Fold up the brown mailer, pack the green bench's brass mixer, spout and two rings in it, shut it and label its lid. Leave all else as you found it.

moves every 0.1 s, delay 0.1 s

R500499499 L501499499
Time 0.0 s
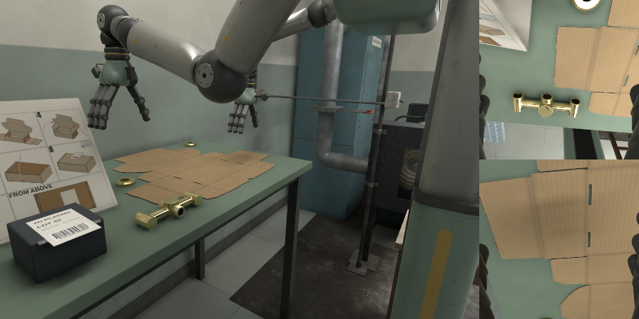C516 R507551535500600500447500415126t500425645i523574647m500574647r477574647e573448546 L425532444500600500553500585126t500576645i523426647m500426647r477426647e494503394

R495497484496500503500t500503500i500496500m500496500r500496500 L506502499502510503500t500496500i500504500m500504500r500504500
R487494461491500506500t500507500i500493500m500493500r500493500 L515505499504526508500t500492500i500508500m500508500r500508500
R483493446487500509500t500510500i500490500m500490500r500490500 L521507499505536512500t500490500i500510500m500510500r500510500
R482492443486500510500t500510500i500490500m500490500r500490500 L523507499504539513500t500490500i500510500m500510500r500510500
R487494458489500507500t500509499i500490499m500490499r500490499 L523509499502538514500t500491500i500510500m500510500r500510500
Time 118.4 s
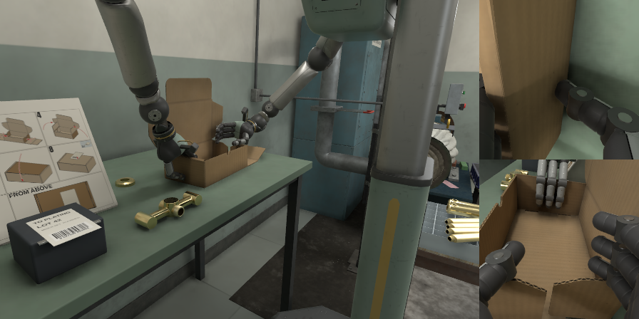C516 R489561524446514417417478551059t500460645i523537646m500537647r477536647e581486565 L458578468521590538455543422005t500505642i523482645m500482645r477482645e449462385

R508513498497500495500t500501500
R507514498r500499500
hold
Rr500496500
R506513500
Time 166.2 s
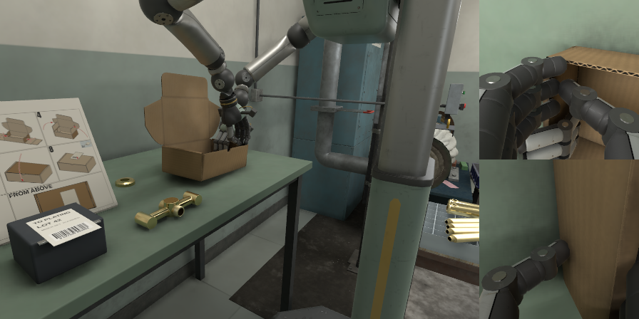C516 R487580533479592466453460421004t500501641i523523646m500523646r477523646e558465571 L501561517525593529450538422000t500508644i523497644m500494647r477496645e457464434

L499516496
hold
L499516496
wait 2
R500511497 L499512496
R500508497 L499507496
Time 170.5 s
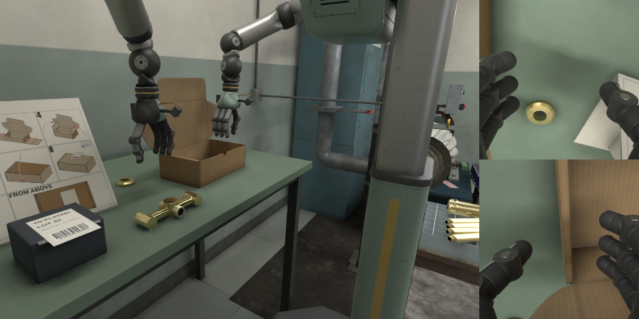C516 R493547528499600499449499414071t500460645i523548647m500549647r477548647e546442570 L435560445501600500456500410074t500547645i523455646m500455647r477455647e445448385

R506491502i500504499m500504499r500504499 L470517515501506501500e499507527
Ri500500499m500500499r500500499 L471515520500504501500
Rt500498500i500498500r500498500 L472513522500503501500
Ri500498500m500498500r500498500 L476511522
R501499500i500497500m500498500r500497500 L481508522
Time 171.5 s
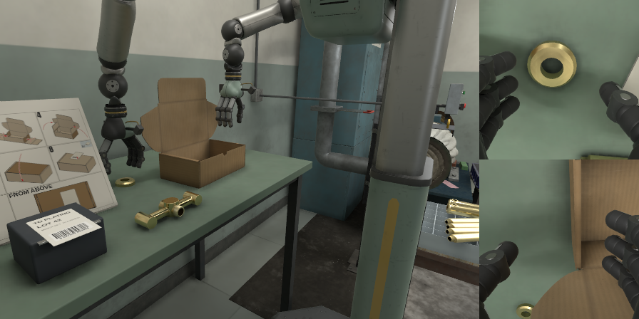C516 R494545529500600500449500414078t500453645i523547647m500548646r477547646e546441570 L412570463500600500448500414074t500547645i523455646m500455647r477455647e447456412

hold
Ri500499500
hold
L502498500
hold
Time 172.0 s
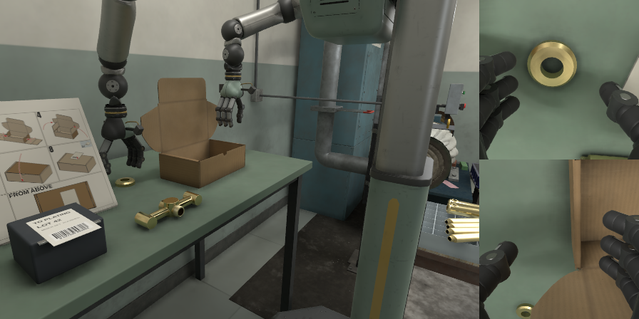C516 R494545529500600500449500414075t500453645i523546647m500545646r477545646e546441570 L413570463500600500449500414074t500547645i523455646m500455647r477455647e447456412

L502498500
hold
hold
hold
L503512501502500499500
L504524503503500498500
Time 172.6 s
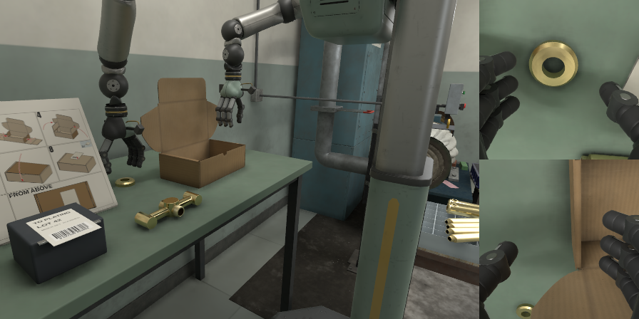C516 R494545529500600500449500414075t500453645i523546647m500545646r477545646e546441570 L413572464501600501449501414074t500547645i523455646m500455647r477455647e447457412

L503523502
L501515501501501500500
L501512500
L502511499
L502506499
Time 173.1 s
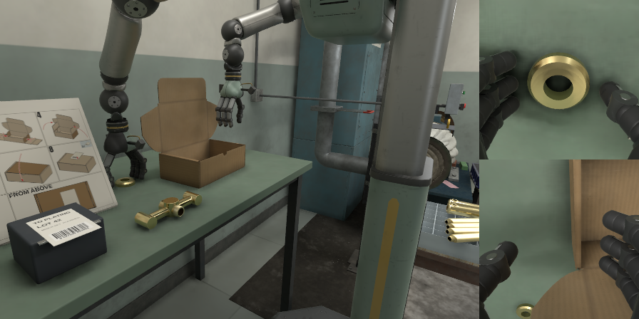C516 R494545529500600500449500414075t500453645i523546647m500545646r477545646e546441570 L413581465501600502448503415074t500547645i523455646m500455647r477455647e450464416

hold
hold
hold
L501502498t500498500i500502500m500501500r500502500
L501501498t500494500i500505500m500505500r500505500
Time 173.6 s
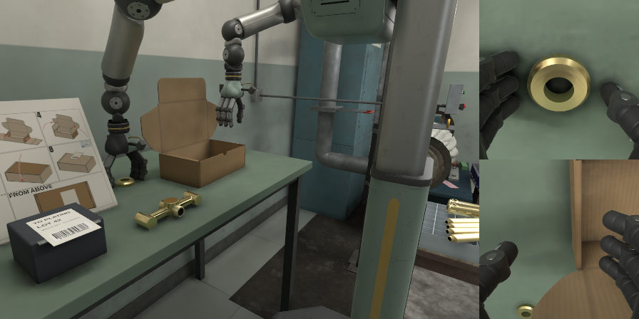C516 R494545529500600500449500414075t500453645i523546647m500545646r477545646e546441570 L413581465501600502448502415074t500547645i523455646m500455647r477455647e450464417

L501500499i500505500
Li500505500m500505500r500505500
Lt500495500i500505500m500505500r500505500
Lt500495500i500505500m500505500r500505500
L502500499501500499500t500495500i500505500m500505500r500505500
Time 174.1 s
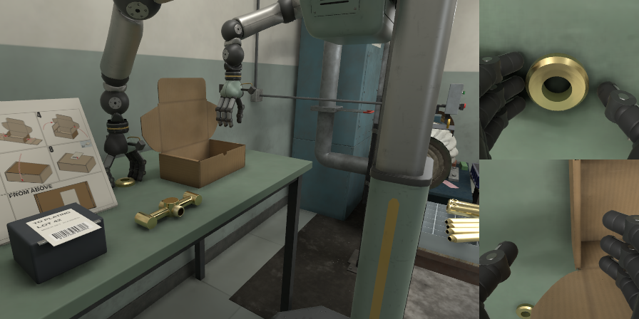C516 R494545529500600500449500414075t500453645i523546647m500545646r477545646e546441570 L413581464501600502448502415064t500544645i523463646m500462647r477463647e450464417

Lt500495500i500505500m500505500r500505500
L502501499t500495500i500505500m500505500r500505500
Lt500495500i500505500m500505500r500505500
Lt500495500i500505500m500506500r500505500
Lt500495500i500505500m500506500r500505500
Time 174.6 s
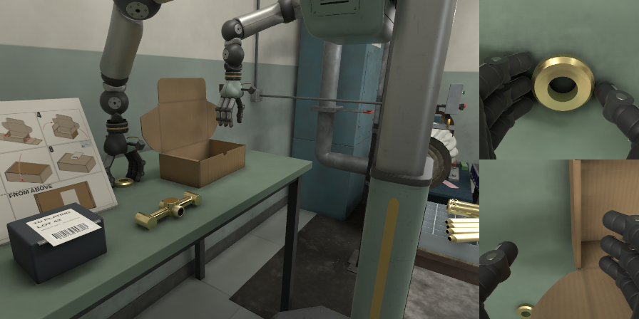C516 R494545529500600500449500414075t500453645i523546647m500545646r477545646e546441570 L413581464501600502448502415055t500542645i523470647m500469647r477469647e450464416

Li500505500m500506499r500505499
Lt500499500i500505500m500500499r500505499
Li500505500r500505500
Li500505500
Lt500499500i500505500r500504500
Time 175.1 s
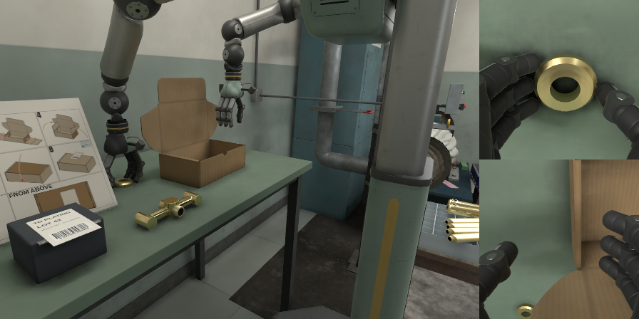C516 R494545529500600500449500414075t500453645i523546647m500545646r477545646e546441570 L413581464501600502448502415055t500542645i523477646m500470646r477476646e450464417

Li500505500r500505500
Li500501500r500505500
Li500499500r500505500
Lt500497501i500501500r500500499
Lt500494500i500503499m500502500r500501499
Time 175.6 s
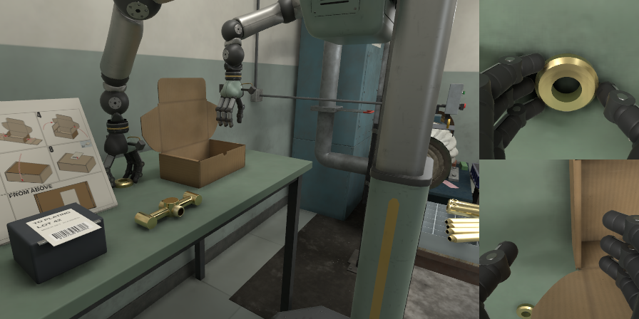C516 R494545529500600500449500414075t500453645i523546647m500545646r477545646e546441570 L413581465501600502448503415055t500543645i523478647m500470646r477480647e450464417

Lt500490500i500505499m500504500r500503499
L502501499t500489499
Li500505499r500504499
Lm500503499
Li500505499m500504499r500504499
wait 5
R509499507 L502492498
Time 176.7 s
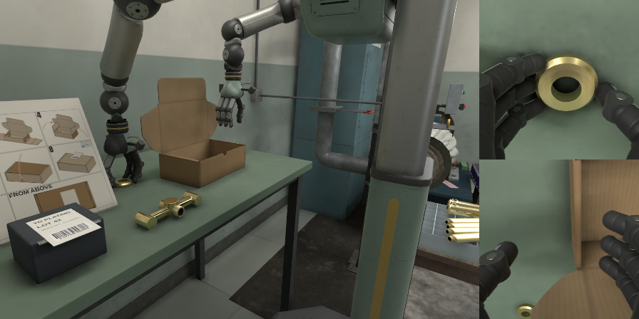C516 R494545529500600500449500414075t500453645i523546647m500545646r477545646e546441570 L413581464502600502448503415052t500541645i523480647m500472646r477481646e450464416

R517499516500501500500e516497509 L502482495500500500500
R521499519e520494511 L503474487499500501500
R522499518 L507472479498500501500e489478475
R522500517 L515475471e489479469
R520499518 L522479468
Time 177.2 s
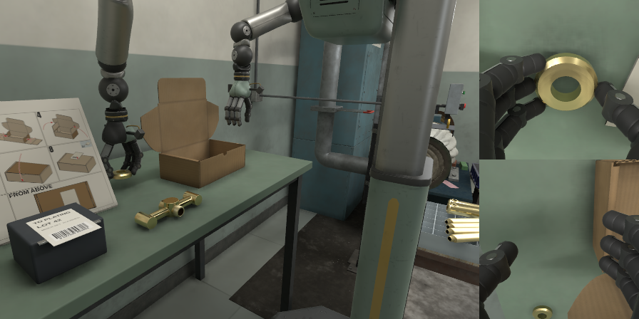C516 R504545539500600500448500414075t500453645i523546647m500545646r477545646e558439576 L416569456500600500448500415052t500541645i523480647m500472646r477481646e445453403

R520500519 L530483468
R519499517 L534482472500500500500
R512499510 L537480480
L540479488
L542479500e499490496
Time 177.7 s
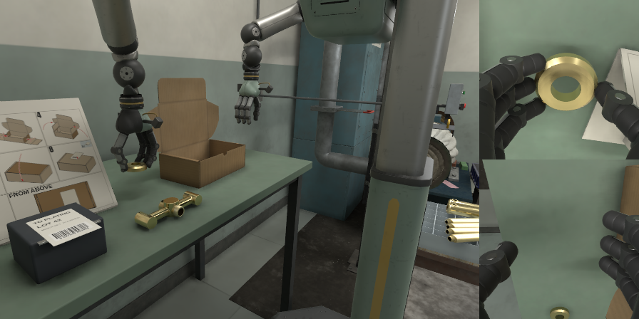C516 R511545546500600500448500414075t500453645i523545647m500545646r477545646e567438580 L438558444500600501448500414052t500541645i523480647m500472646r477481646e445447383

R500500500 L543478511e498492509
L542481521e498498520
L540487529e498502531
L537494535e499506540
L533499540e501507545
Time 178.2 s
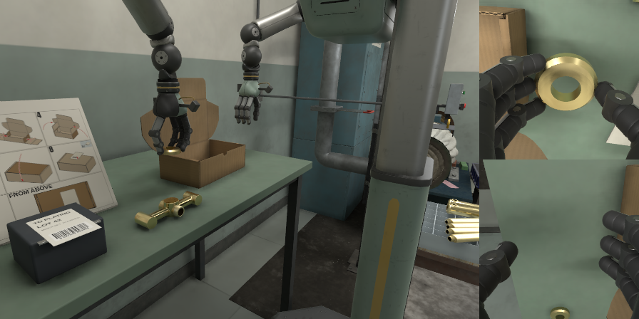C516 R511545546500600500448500414075t500453645i523545647m500545646r477545646e567438580 L457551458500600500448500415050t500540645i523480647m500472646r477481646e444446394

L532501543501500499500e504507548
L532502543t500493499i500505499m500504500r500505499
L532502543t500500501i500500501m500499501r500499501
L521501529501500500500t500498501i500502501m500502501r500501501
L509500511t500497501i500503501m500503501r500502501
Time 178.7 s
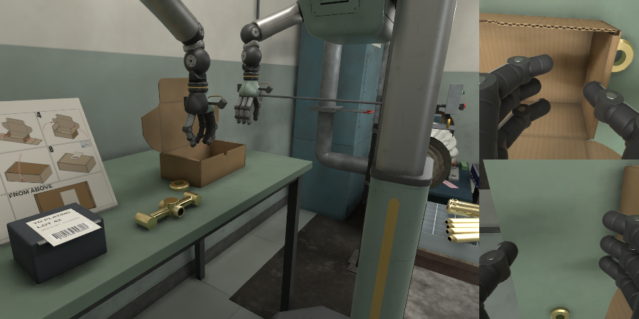C516 R511545547500600500448500414075t500453645i523545647m500545646r477545646e567438580 L472553480501600501448502414039t500532644i523485646m500475646r477485646e447450418

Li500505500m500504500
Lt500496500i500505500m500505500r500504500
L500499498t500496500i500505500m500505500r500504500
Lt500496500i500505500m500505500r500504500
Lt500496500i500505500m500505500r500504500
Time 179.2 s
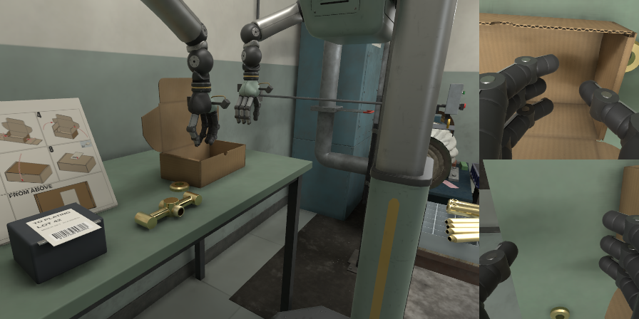C516 R511545546500600500448500414075t500453645i523545647m500545646r477545646e567438580 L472553481501600502448502414026t500526645i523492647m500482647r477490646e447450418

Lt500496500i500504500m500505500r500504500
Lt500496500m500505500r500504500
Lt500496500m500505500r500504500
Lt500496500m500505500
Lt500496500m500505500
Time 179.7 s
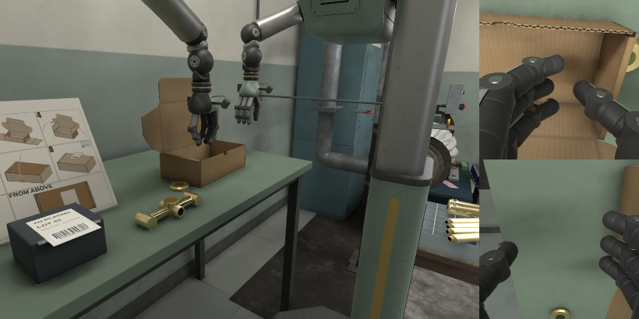C516 R511545547500600500448500414075t500453645i523545647m500545646r477545646e567438580 L472553481501600502448502415014t500521645i523496647m500489647r477495646e447450418

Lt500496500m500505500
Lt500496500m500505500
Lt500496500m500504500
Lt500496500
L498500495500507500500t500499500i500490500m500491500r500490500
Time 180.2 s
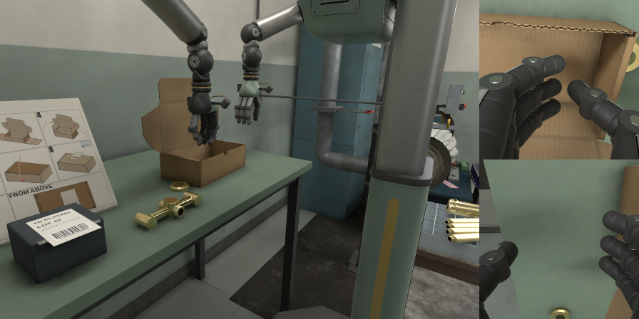C516 R511545547500600500448500414075t500453645i523545647m500545646r477545646e567438580 L472553481501600502448502415003t500516645i523496647m500495647r477496646e447450418

L492500486500522501500t500503500i500487500m500487500r500487500
L487499478500533501500t500507500i500485500m500485500r500485500
L485499475500537500500t500510500i500486500m500487500r500486500
L486499476500537500500t500512500i500487500m500487500r500487500e495488483
L486500476500537501500t500513500i500488500m500488500r500488500e496488484
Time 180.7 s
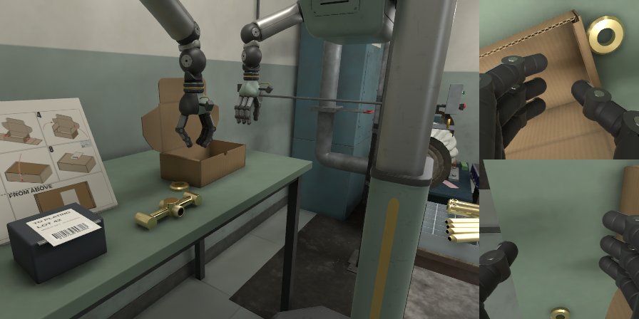C516 R511545546500600500448500414075t500453645i523545647m500545646r477545646e567438580 L466553470501600501410501456029t500524645i523477647m500477647r477477646e445446409

L486500477500537500500t500513500i500488500m500488500r500488500e496488482
L486501478500537500500t500513500i500488500m500488500r500488500e497490483
L488502480500538500500t500512500i500488500m500488500r500488500e498491487
L490505484500538500500t500512500i500488500m500488500r500488500
L492509488500538500500i500492500r500492500
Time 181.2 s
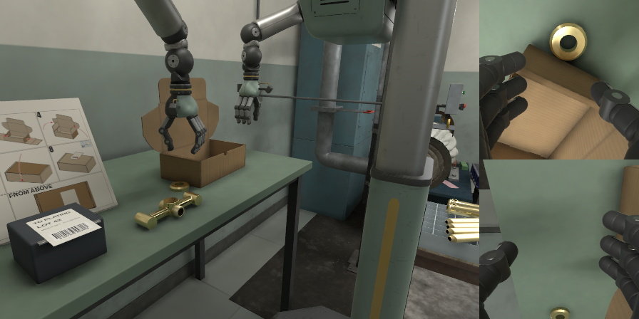C516 R511545546500600500448500414075t500453645i523545647m500545646r477545646e567438580 L459554459501600500403500525064t500541645i523459647m500460647r477459647e443440401

L493512492500538500500
L495515496500533500500e501510502
L498518498500523500500e501515500
L500520498501514500500
L501522500
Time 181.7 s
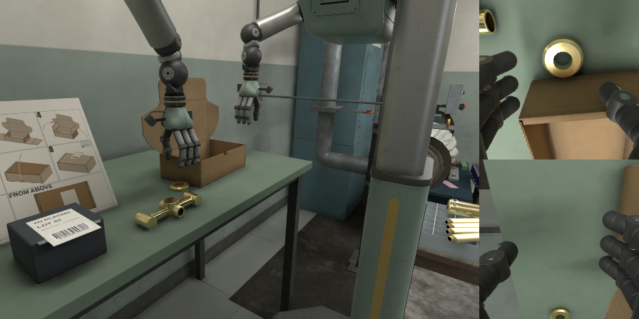C516 R511545547500600500448500414075t500453645i523545647m500545646r477545646e567438580 L457563457501600500428500570073t500546645i523455647m500455647r477455646e444445400

L502519500
L502509499500500501500
L500501500
L501499499500500500500
hold
L501506501499501499500
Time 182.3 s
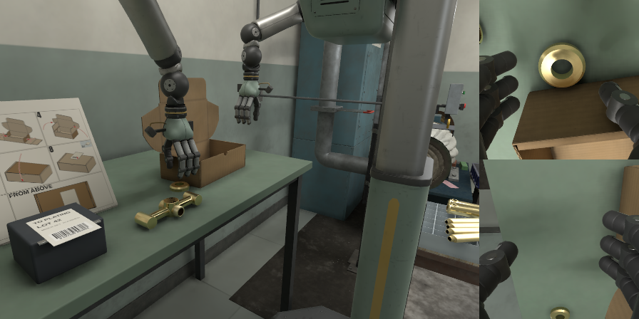C516 R511545547500600500448500414075t500453645i523545647m500545646r477545646e567438580 L457569457500600500429500571073t500546645i523455647m500455647r477455646e444448402

L501520506498501498500
L501526507498501498500
L501521504499501499500
L501516501
L501513499e504515501
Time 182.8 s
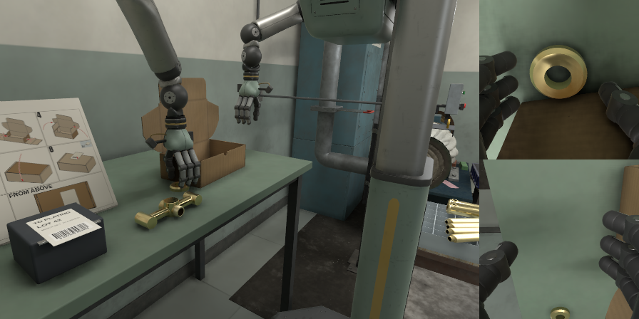C516 R510545547500600500448500414075t500453645i523545647m500545646r477545646e567438580 L457579460503600497431504572073t500546645i523455647m500455647r477455646e446456408

L501510499e504515498
Lt500501500e502508499
L501504498
hold
hold
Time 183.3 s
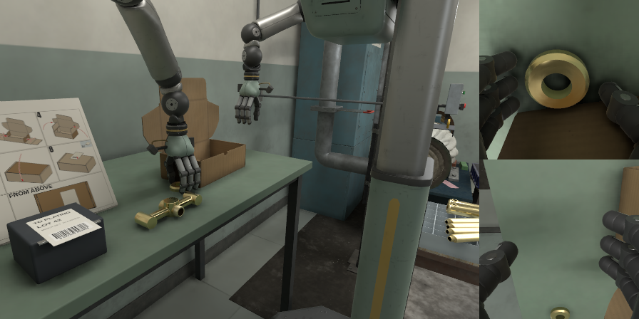C516 R511545546500600500448500414075t500453645i523545647m500545646r477545646e567438580 L457581460501600499430502572073t500546644i523455647m500455647r477455646e447459407

L500502498t500497501i500503500m500503500r500503500
L501501498t500495501i500505500m500505500r500505500
Lr500505500
L501501498t500495500i500505500m500505500r500505500
Lt500495500i500505500m500505500r500505500
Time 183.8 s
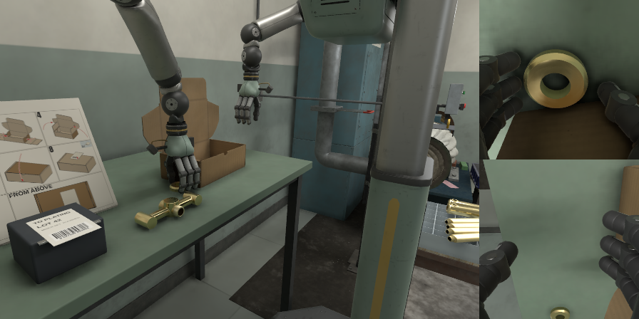C516 R511545547500600500448500414075t500453645i523545647m500545646r477545646e567438580 L457581460501600499431502572068t500544645i523459647m500459647r477460646e447459407

Lt500495500i500505500m500505500r500505500
Lt500495500i500505500m500505500r500505500
Lt500495500i500505500m500505500r500505500
Lt500495500i500505500m500505500r500505500
Lt500495500i500505500m500505500r500505500
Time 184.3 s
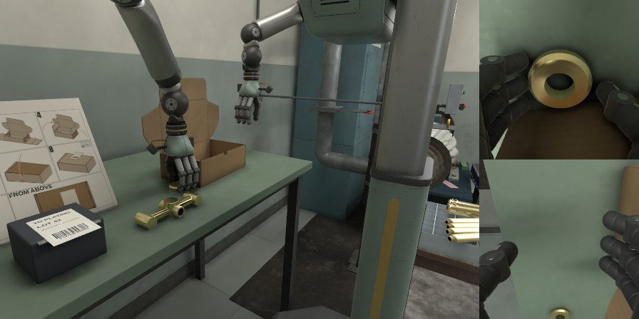C516 R511545547500600500448500414075t500453645i523545647m500545646r477545646e567438580 L457581460502600498431502572060t500543645i523466647m500466647r477467647e447459407

Lt500495500i500505500m500506500r500505500
Lt500495500i500506500m500506500r500505500
Lt500499500i500506500m500506500r500505500
Li500506499m500501499r500505500
Li500506500r500505500
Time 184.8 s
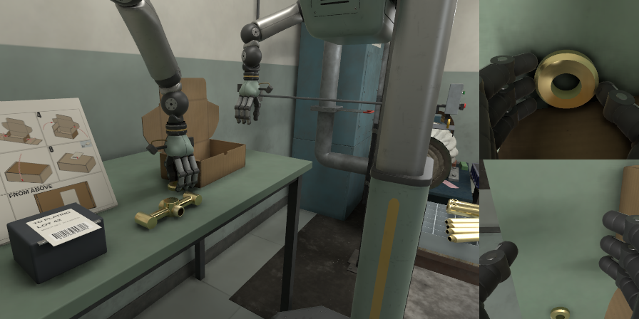C516 R511545547500600500448500414075t500453645i523545647m500545646r477545646e567438580 L457581460502600498431502572054t500543645i523474647m500471647r477474647e447459407

Lt500499500i500505500r500505500
Li500499500r500505500
Lt500499500i500499499r500505500
Lr500505500
Lr500505500
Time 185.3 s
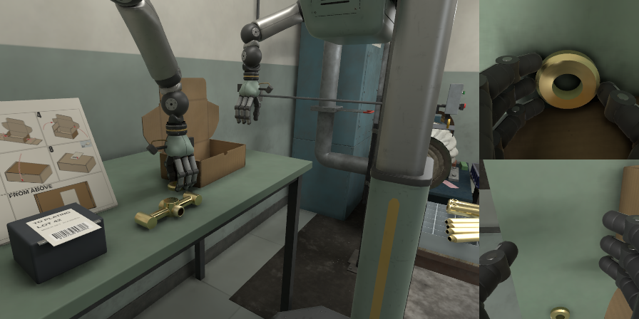C516 R511545547500600500448500414075t500453645i523545647m500545646r477545646e567438580 L457581460502600498431503572055t500544644i523476646m500471646r477481647e447459407

Lr500505500
Li500499500r500505500
Lr500505500
Lt500496500i500501500r500501499
Lt500492500i500503500m500502500r500501499
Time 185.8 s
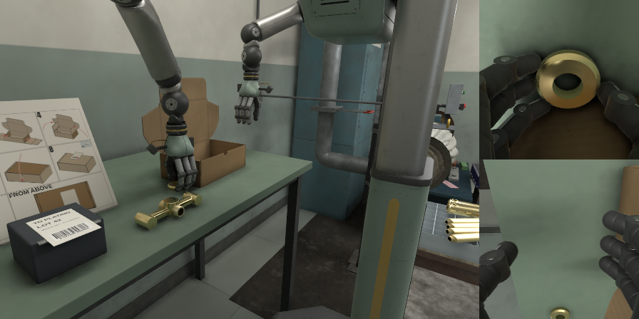C516 R511545547500600500448500414075t500453645i523545647m500545646r477545646e567438580 L457581460502600498431503572055t500544644i523475646m500471646r477487647e447459407

Lt500489499i500504499m500504499r500502498
Lt500490500
Lt500490499i500504499m500504499r500503499
Lm500504500
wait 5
L501493497
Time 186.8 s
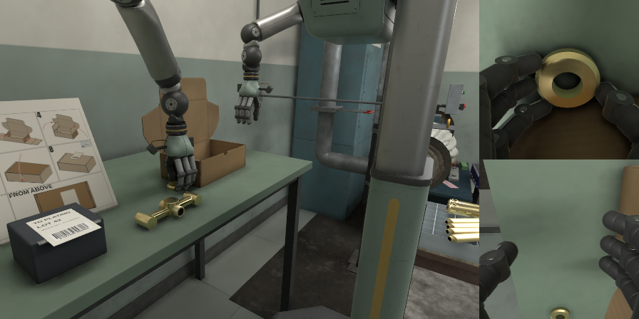C516 R511545547500600500448500414075t500453645i523545647m500545646r477545646e567438580 L457581460502600498431503572051t500542644i523477646m500472646r477487646e447459407

L500484495
L497473495t500491500i500505499m500505499r500503500
L497466495i500507499m500505499r500505500
L499463496500498500500t500494500m500504500r500505500
L501464498500495501500t500494499i500505500m500504500r500506499
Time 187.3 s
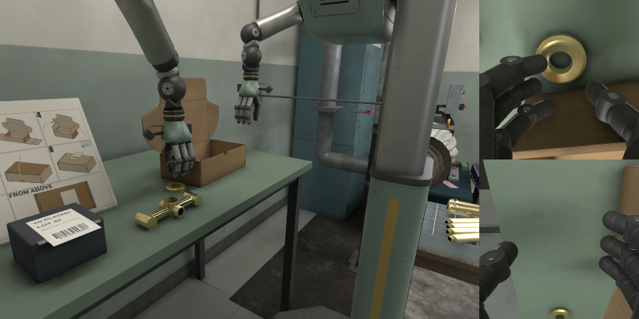C516 R511545546500600500448500414075t500453645i523545647m500545646r477545646e567438580 L456567458502600498430503571036t500532644i523483645m500478646r477491646e445450401

L503472501500492501500t500499501i500499502m500500501r500500501
L503486501500494500500t500497501i500501501m500503501r500502501
Lt500497501i500503501m500503501r500502501
Li500505500m500505500
L501499499t500496500i500505500m500505500
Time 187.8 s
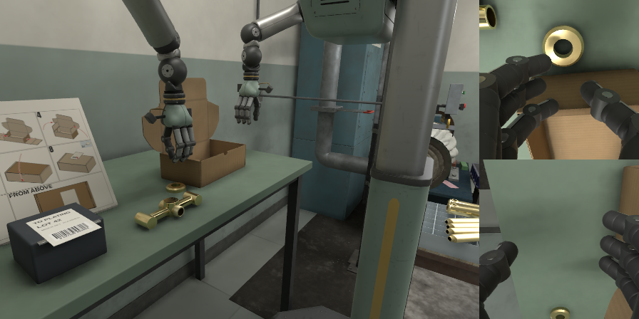C516 R511545547500600500448500414075t500453645i523545647m500545646r477545646e567438580 L457560458502600498424503565026t500527645i523487647m500483647r477495647e444447399

L501499499t500495500i500505500m500505500
Li500505500m500505500
Lt500496500i500505500m500505500
Lt500496500i500505500m500505500
Lt500496500i500504500m500505500
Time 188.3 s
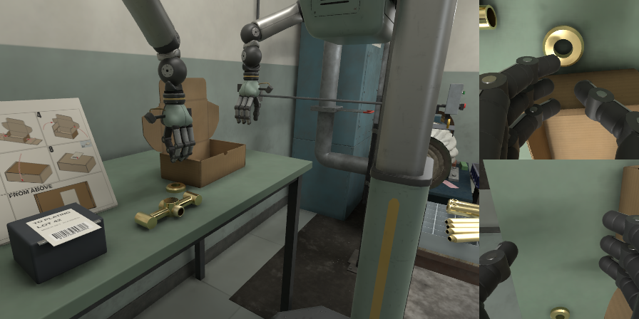C516 R511545546500600500448500414075t500453645i523545647m500545646r477545646e567438580 L457560458502600498424503566015t500522645i523493647m500489647r477496646e444447399

Lt500496500i500503500m500506500
Lt500496500m500505500
Lt500496500
Lt500496500
L502502497t500498500i500491500m500491500r500491500
